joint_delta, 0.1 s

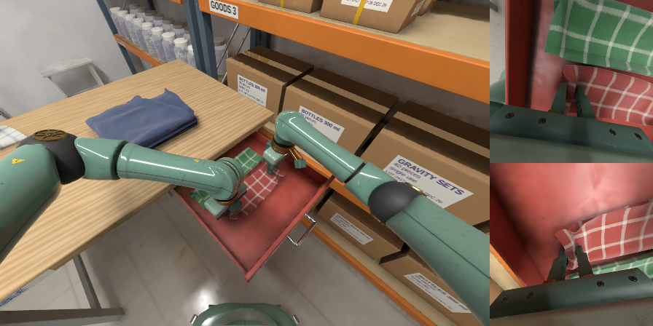R joints 63 15 -54 72 86 -111 34, 579 -99 716, 1 11 -99, -71 70 6, 20. L joints 87 20 -106 107 89 -91 -13, 428 51 712, 10 2 -100, 72 -69 5, 18. Torso joints 223. Base. Head 0 52. Camera 193 0 1248, 61 0 -79, 0 -100 0

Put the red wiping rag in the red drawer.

R501501503487495508483517 L499510496516493500506512 B500500500 E499500
